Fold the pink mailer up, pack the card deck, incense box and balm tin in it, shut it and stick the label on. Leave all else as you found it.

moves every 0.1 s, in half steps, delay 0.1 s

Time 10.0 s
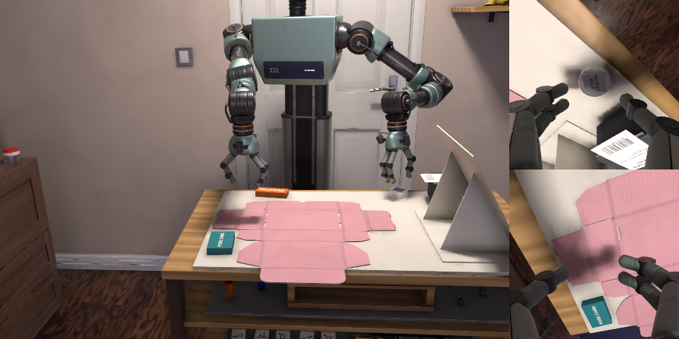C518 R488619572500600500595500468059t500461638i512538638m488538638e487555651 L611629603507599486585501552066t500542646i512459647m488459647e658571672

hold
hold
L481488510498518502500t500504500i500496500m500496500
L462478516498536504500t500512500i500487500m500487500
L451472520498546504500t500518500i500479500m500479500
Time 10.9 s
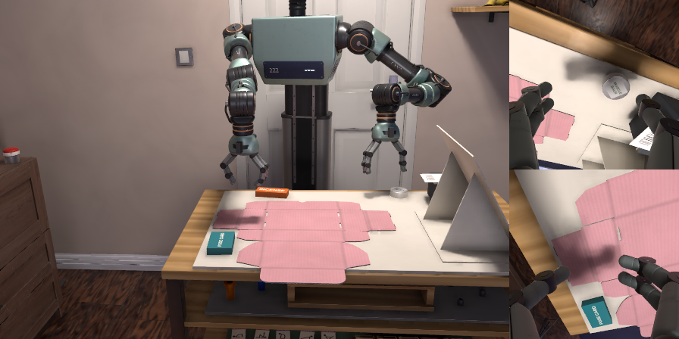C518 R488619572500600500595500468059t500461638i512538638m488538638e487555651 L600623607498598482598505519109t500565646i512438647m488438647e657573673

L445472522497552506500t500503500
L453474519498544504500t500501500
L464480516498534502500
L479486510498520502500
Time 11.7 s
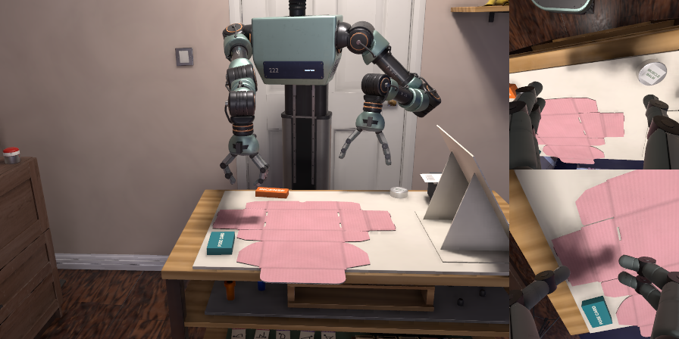C518 R488619572500600500595500468059t500461638i512538638m488538638e487555651 L585615613485597483594509468126t500575646i512426646m488426647e650582674

B500499499
B503492492
B508480478
B513465463
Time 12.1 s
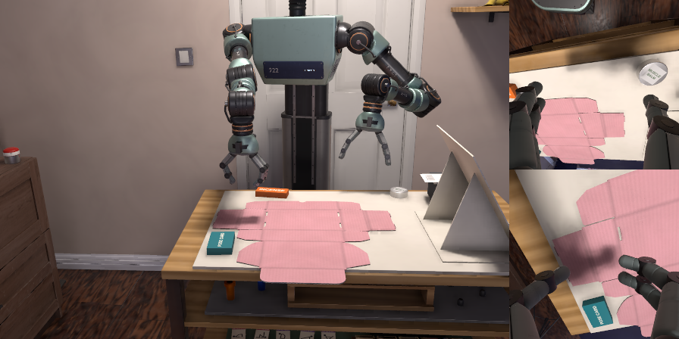C518 R486618572500600500595500467059t500461638i512538638m488538638e485555652 L584616612485597483594509468126t500575646i512426646m488426647e648582673

B517453451
B519446444
B520443440
B519446443
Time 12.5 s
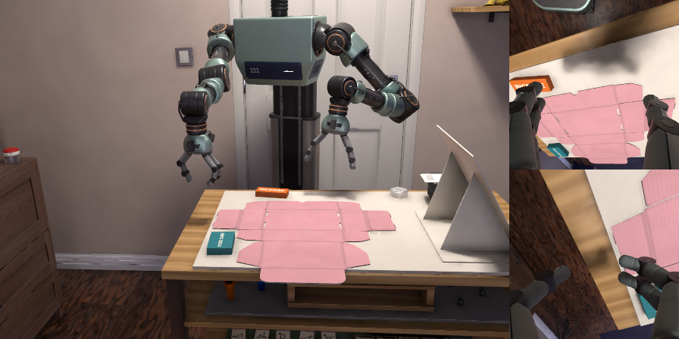C518 R447619581500600500589500455059t500461638i512538638m488538638e457555660 L549615608483597486589509456126t500575646i512426646m488426647e621583660

B517453450
B513463461
B508478476
hold
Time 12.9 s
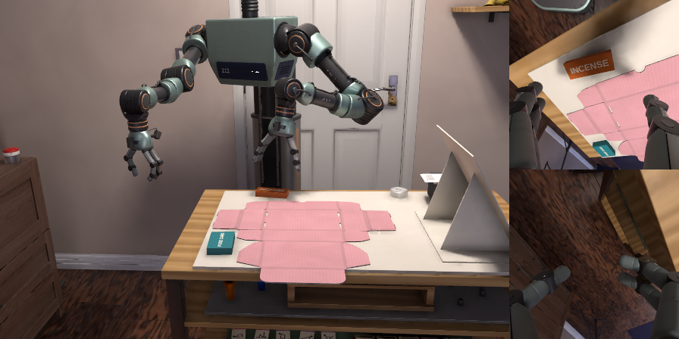C518 R405619597501600500582500443059t500461638i512538638m488538638e428555674 L510615609482598488582508443126t500575646i512426646m488426647e590581649

hold
hold
hold
hold
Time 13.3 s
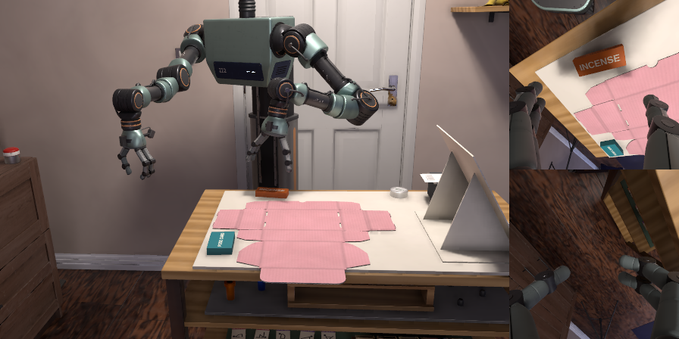C518 R403618599500600500581500441059t500461638i512538638m488538638e425555675 L508615609481597488581509442126t500575646i512426646m488426647e587581648

hold
hold
hold
hold
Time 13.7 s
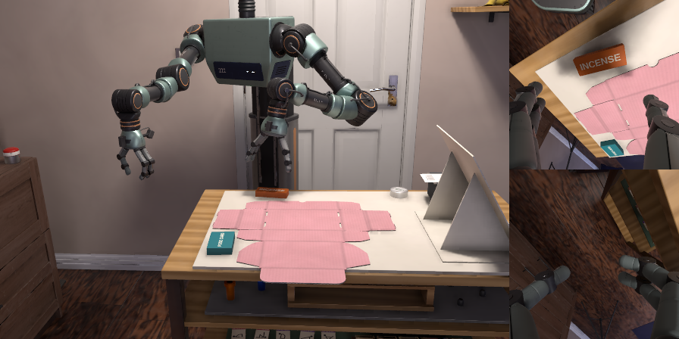C518 R401619599500600500581500441059t500461638i512538638m488538638e425555675 L506615609481598488581509442126t500575646i512426646m488426647e587582648

hold
L503520508501480494500
L506544515501458488500
L508552519502450486500
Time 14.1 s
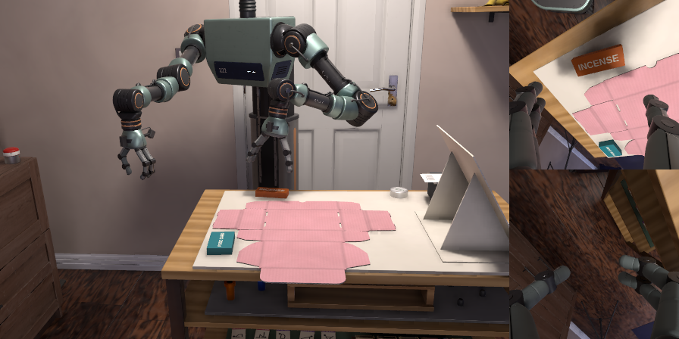C518 R402619599500600500581500441059t500461638i512538638m488538638e425555675 L507617609483598488584508446126t500575646i512426646m488426647e585585650

L508546517499456488500
L507528511499472492500
hold
L502498502
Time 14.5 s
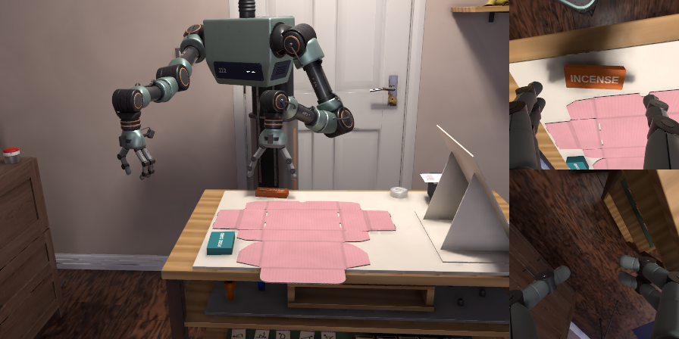C518 R402619599500600500581500441059t500461638i512538638m488538638e425555675 L509627612495599485596501473126t500575646i512426646m488426647e570598666

hold
L498502502t500496499i500505500m500504499
L498526502i500506500
L496552502m500504499
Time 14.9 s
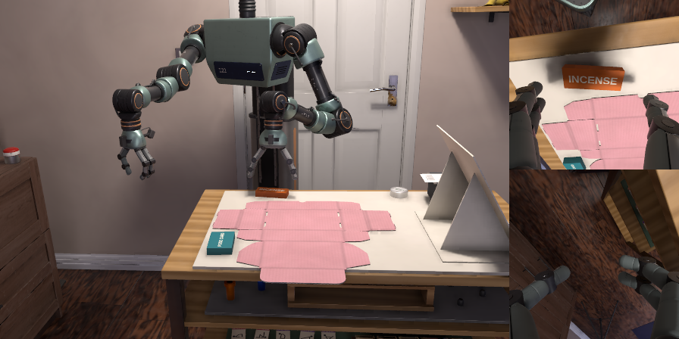C518 R402619599500600500581500441059t500461638i512538638m488538638e425555675 L509627612495599485597500474126t500574646i512427646m488427647e569599667

L498564502t500496500i500503500m500503500
L500558502t500497501i500503501m500503501
L500534502t500498500i500501500m500502500
Lt500498501i500503501m500503501
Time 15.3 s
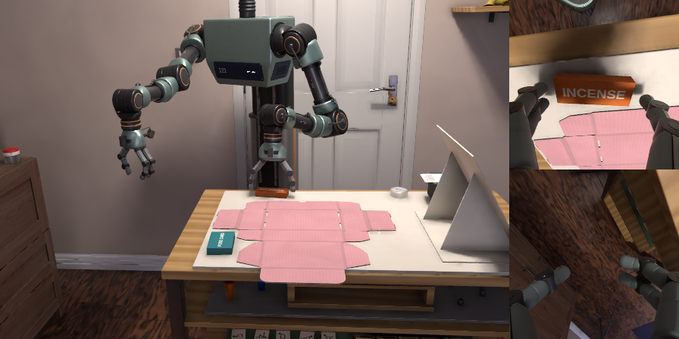C518 R402619599500600500581500441059t500461638i512538638m488538638e425555675 L509637612495599485596501474120t500569645i512433647m488432646e567600674

Lt500499500i500500499m500501500
Lt500497501i500502501m500502501
Lt500497499i500503499m500503499
Lt500496500i500504500
Lt500497499m500503499
Lt500497500i500504500m500504500
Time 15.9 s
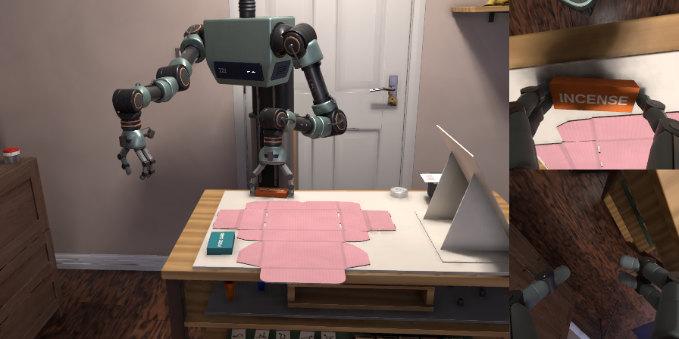C518 R402619599500600500581500441059t500461638i512538638m488538638e425555675 L509640612495599485596501474109t500564646i512438647m488438647e566601675

Li500504500m500505500
Lt500498500i500504500m500506500
Lt500497500i500505500m500505500
Lt500501500i500505500m500501500
Li500501500m500501500
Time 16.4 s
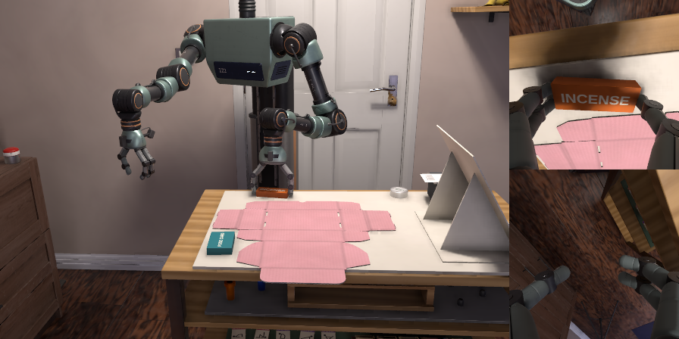C518 R402619599500600500581500441059t500461638i512538638m488538638e425555675 L509640612495599485596501474102t500562646i512442647m488443646e566601675

Lt500496501i500502501m500504501
Lt500490501i500504501m500507501
Lt500487501i500507501m500509501
R497498508 L500494502
R475498521 L500470502t500489501i500509501m500510501
R451498538 L498448496500496500500m500511501
